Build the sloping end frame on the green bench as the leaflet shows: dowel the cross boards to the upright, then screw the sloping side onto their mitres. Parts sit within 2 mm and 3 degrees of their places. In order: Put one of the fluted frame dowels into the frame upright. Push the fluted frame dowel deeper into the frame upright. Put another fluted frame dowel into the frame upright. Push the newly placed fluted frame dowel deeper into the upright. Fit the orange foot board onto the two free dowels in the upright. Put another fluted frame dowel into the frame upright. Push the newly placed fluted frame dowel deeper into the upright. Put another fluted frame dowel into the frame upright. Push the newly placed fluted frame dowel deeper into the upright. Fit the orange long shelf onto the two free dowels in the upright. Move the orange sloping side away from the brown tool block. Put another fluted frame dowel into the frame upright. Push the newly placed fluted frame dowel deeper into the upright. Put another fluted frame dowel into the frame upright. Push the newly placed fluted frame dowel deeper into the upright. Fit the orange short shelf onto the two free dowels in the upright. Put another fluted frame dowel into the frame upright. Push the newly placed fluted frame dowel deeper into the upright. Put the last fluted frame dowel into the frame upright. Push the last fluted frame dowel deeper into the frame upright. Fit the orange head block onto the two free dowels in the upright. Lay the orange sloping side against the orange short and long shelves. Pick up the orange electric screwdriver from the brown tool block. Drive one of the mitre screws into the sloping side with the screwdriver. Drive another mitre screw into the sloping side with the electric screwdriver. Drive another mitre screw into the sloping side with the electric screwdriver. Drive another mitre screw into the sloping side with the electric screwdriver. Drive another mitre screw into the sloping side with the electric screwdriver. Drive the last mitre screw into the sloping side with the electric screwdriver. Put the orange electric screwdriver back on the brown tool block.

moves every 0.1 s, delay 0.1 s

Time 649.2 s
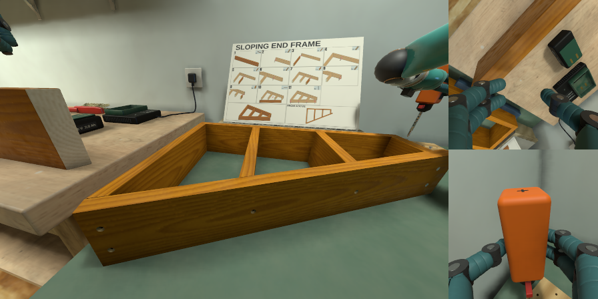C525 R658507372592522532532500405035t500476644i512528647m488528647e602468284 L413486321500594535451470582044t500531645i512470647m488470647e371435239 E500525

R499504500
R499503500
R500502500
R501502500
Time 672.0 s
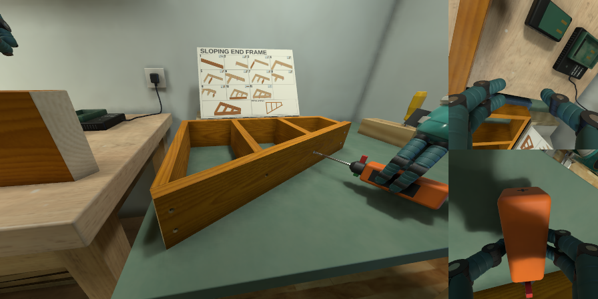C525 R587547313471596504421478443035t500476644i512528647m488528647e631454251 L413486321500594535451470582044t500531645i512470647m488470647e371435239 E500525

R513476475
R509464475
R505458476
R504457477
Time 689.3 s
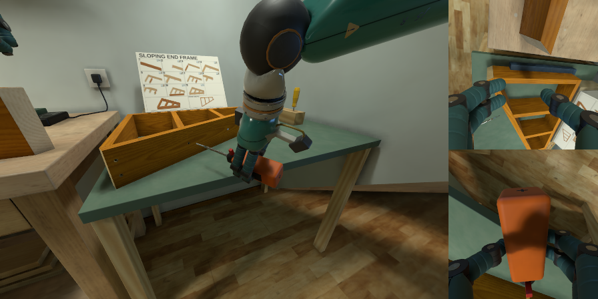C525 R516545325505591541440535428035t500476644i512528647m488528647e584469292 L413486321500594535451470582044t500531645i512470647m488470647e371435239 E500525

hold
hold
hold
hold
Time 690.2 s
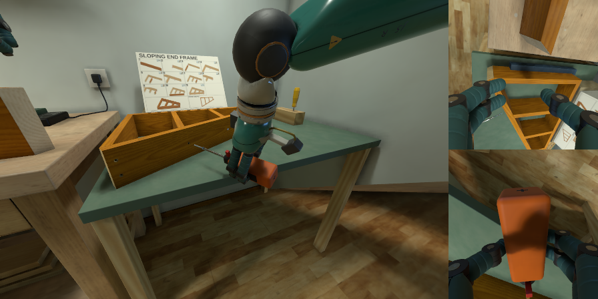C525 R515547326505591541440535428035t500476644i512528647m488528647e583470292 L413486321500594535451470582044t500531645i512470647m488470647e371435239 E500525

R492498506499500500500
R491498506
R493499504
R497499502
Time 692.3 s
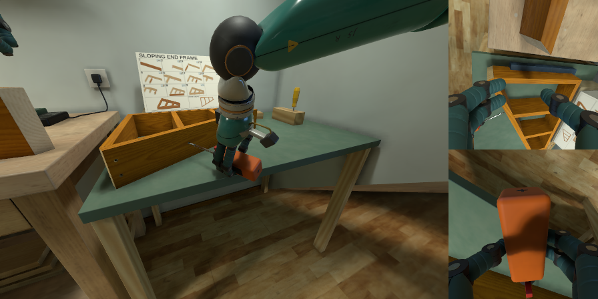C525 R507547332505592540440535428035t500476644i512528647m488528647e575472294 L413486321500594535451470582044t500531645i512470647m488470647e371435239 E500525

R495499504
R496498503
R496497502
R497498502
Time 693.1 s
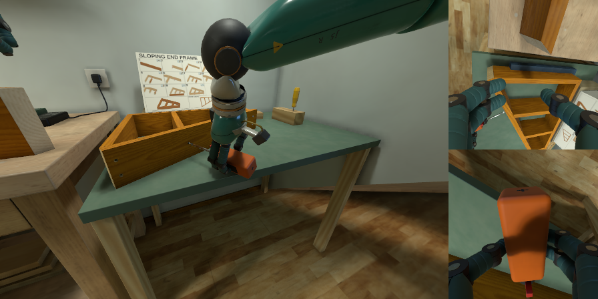C525 R505546334505592540440535428035t500476643i512528647m488528647e572472294 L413486321500594535451470582044t500531645i512470647m488470647e371435239 E500525

hold
R495498503
R493498505
R492497506
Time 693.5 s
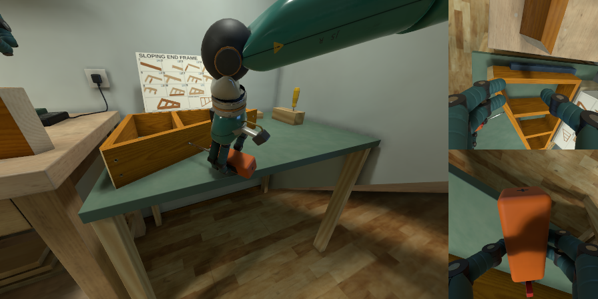C525 R505547335505592540440535428035t500476643i512528647m488528647e571472295 L413486321500594535451470582044t500531645i512470647m488470647e371435239 E500525

R492496506
R491496506t500532485i500469488m500469488
R490496506
hold
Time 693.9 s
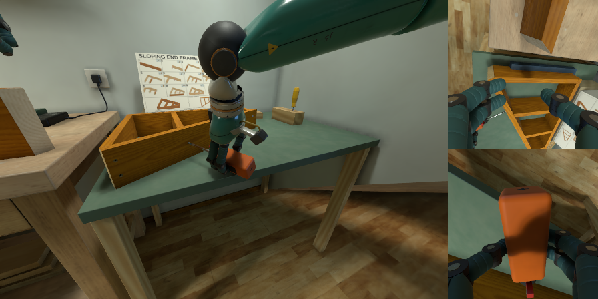C525 R504547335506592539440535428035t500476643i512528647m488529647e570472295 L413486321500594535451470582044t500531645i512470647m488470647e371435239 E500525

hold
R491495507
hold
R491496506501500502500
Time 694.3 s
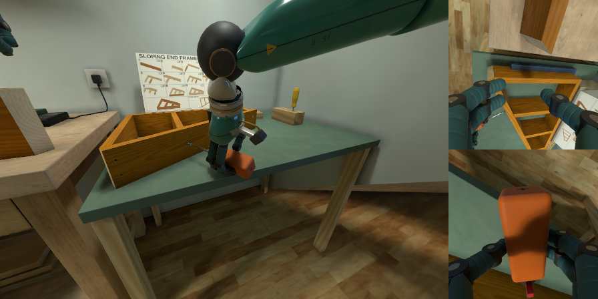C525 R504547335506592539440535428035t500476643i512528647m488529647e570472295 L413486321500594535451469582044t500531645i512470647m488470647e371435239 E500525

R491496506
hold
hold
hold
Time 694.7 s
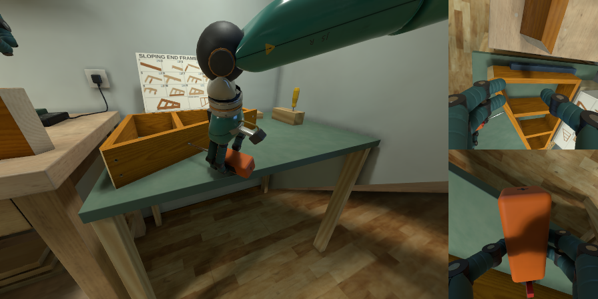C525 R504547335506592539440535428035t500476643i512528647m488529647e569472295 L413486321500594535451470582044t500531645i512470647m488470647e371435239 E500525

R491496506
R490496506
R489495506
hold
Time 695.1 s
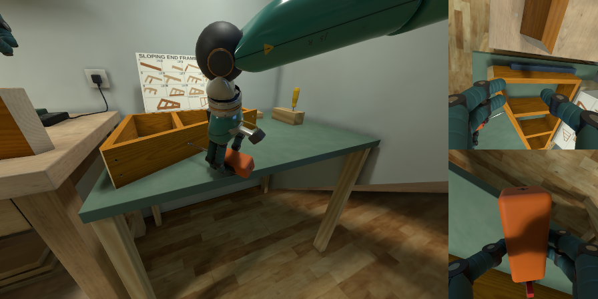C525 R503547336507592539440535428035t500476643i512528647m488529647e569472295 L413486321500594535451470582044t500531645i512470647m488470647e371435239 E500525

R489495507
hold
R489495507
R489495508
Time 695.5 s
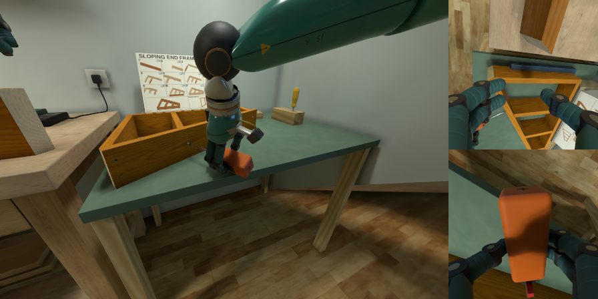C525 R503547336507592539440535428035t500476643i512528647m488529647e568472295 L413486321500594535451469582044t500531645i512470647m488470647e371435239 E500525

R488495508
hold
hold
hold
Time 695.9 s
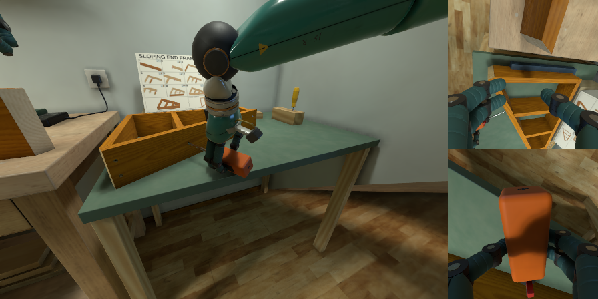C525 R502546336507592539440535428035t500476643i512528647m488529647e567472295 L413486321500594535451469582044t500531645i512470647m488470647e371435239 E500525

hold
R489495508
hold
R488496507
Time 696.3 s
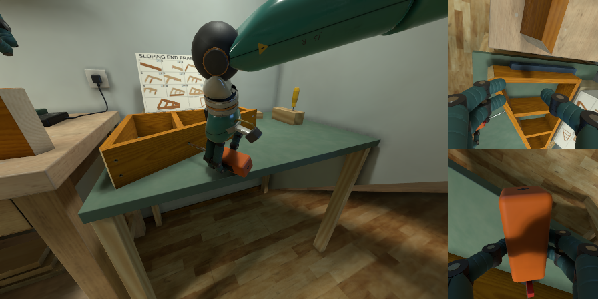C525 R502546336507592539440536428035t500476643i512528647m488529647e567472295 L413486321500594535451469582044t500531645i512470647m488470647e371435239 E500525

R488496507
hold
R489495508
hold
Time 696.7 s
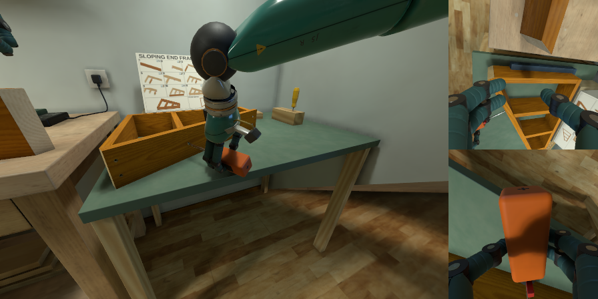C525 R502547336507592540440536428035t500476643i512528647m488529647e567473295 L413486321500594535451469582044t500531645i512470647m488470647e371435239 E500525

hold
R488495507
hold
hold
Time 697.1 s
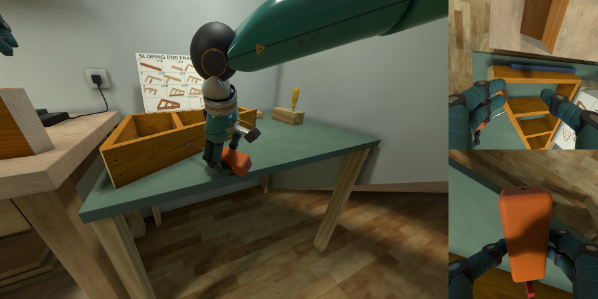C525 R502546337507592540440536428035t500476643i512528647m488529647e567473295 L413486321500594535451469582044t500531645i512470647m488470647e371435239 E500525

hold
R489496507
R488496507
hold
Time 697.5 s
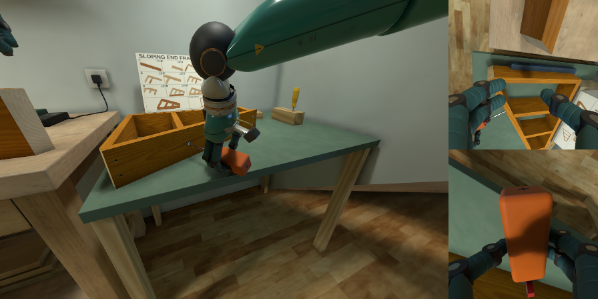C525 R502546337507592540440536428035t500476643i512528647m488529647e566473295 L413486321500594535451469582044t500531645i512470647m488470647e371435239 E500525

hold
R489495507
R489495507
R488495507
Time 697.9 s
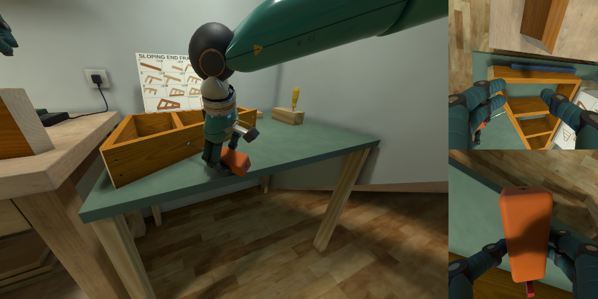C525 R501546337507591540440536429035t500476643i512528647m488529647e566473295 L413486321500594535451469582044t500531645i512470647m488470647e371435239 E500525

R488496507
hold
hold
hold
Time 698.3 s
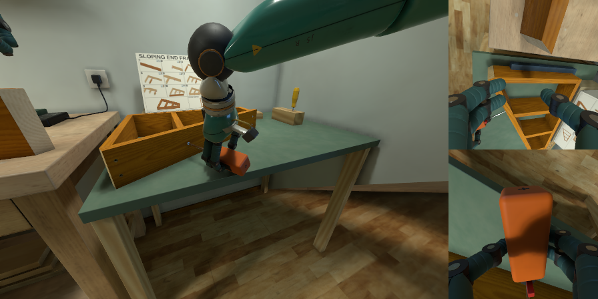C525 R501546337507591540440536429035t500476643i512528647m488529647e566473295 L413486321500594535451469582044t500531645i512470647m488470647e371435239 E500525

R488495508
hold
hold
hold
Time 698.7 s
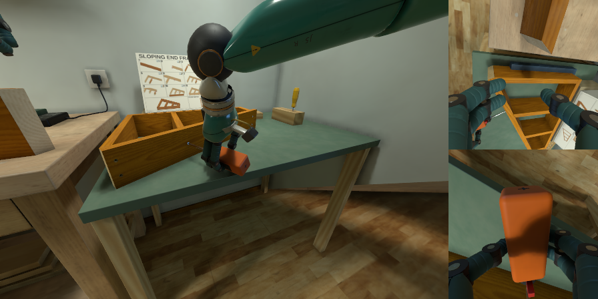C525 R501546338508591540440536429035t500477643i512528647m488529647e565473295 L413486321500594535451469582044t500531645i512470647m488470647e371435239 E500525

hold
R488496507
hold
hold
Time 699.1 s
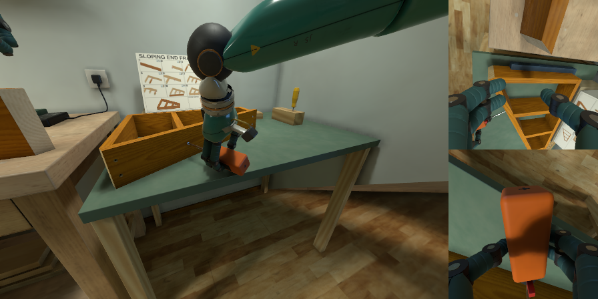C525 R501546338508591540440536429035t500477643i512529648m488529648e565473295 L413486321500594535451469582044t500531645i512470647m488470647e371435239 E500525

hold
hold
hold
hold
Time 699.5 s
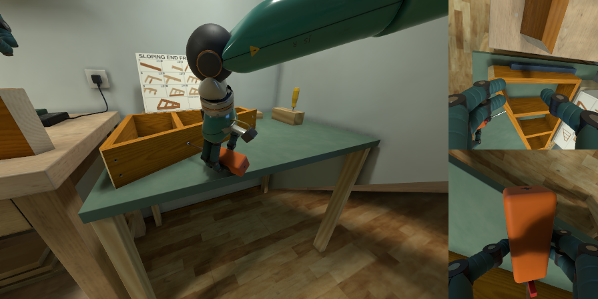C525 R501547338508591540440537429035t500478642i512530648m488530648e565473295 L413486321500594535451469582044t500531645i512470647m488470647e371435239 E500525

hold
hold
hold
hold
